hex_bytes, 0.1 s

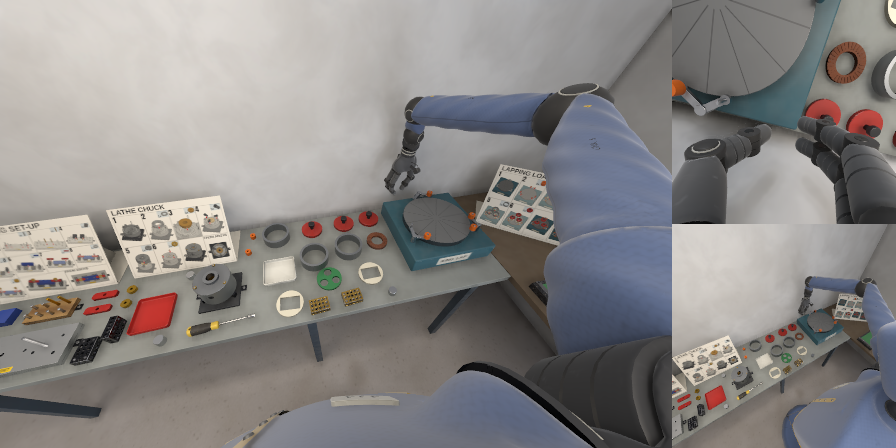R 291 656 864, -4 100 2, -91 -3 -42, 32, tips 0 -28 176, 15 27 178, -15 27 178. Base. Head -12 46. Camera 849, 0 72 69, 100 0 0

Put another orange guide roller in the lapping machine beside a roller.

7B39248218007F17DFCAA800800800800800800800800800800800800800800
